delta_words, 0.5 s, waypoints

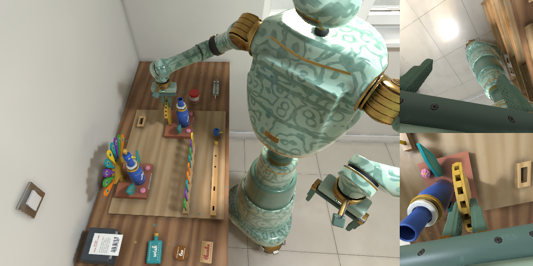R -208 956 894, 0 100 -7, -100 0 7, 15. L 321 740 270, 0 100 0, -70 0 71, 110. Base. Camera 1126, -4 80 60, 100 5 0

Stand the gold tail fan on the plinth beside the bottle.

R down 5 away 2 tipaway 0 close 5 L right 0 B500500500
